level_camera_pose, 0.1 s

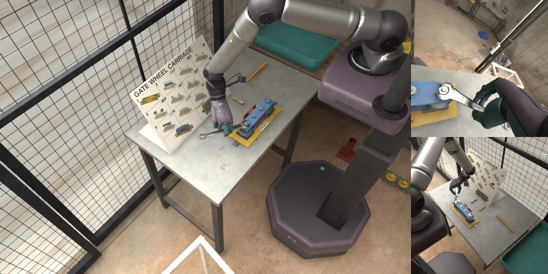R 25 1002 760, 0 100 -2, 23 -2 -97, 13, tips 15 32 124, 24 59 125, 6 61 125, -10 44 56, -22 42 51. Base. Camera 1883, -5 81 59, 100 6 0
R506750440500600498523498403013t500500500i500500500m500500500r500500500l500500500 B500500500

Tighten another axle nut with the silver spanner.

R505750444499600498505498400001t505518494i498489497m499494498
